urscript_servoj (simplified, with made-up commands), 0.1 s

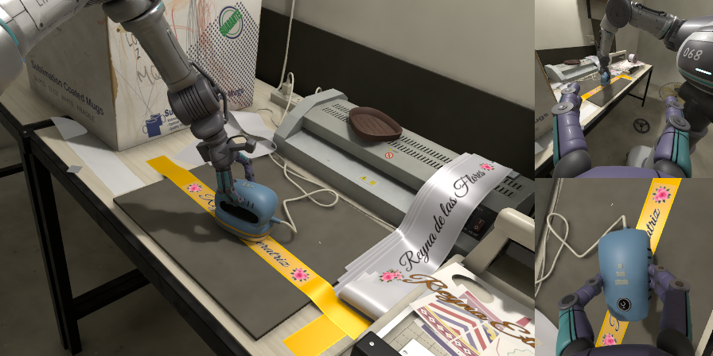R joints 112 14 -30 93 -35 -12 -145, 292 -452 84, -5 -51 -86, -92 37 -16, 37, tips 0 -23 95, 8 24 97, -8 26 97. L joints 126 37 22 99 39 -75 -45, 307 83 295, -26 -96 -7, -97 26 -2, 83, tips 0 50 96, 8 -49 97, -8 -49 97. Torso joints 331. Camera -348 -469 534, 83 -2 -55, 4 -99 10
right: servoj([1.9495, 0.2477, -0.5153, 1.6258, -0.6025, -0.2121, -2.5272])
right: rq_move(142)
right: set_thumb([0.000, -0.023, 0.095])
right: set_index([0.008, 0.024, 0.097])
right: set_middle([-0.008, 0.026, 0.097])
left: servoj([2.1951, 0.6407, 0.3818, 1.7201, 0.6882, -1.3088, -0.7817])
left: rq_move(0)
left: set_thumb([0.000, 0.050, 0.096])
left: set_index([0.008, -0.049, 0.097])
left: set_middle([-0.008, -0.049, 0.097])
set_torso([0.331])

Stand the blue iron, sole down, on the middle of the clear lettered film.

right: servoj([1.9509, 0.2471, -0.5162, 1.6272, -0.6023, -0.2111, -2.5266])
right: rq_move(143)
right: set_middle([-0.008, 0.026, 0.096])
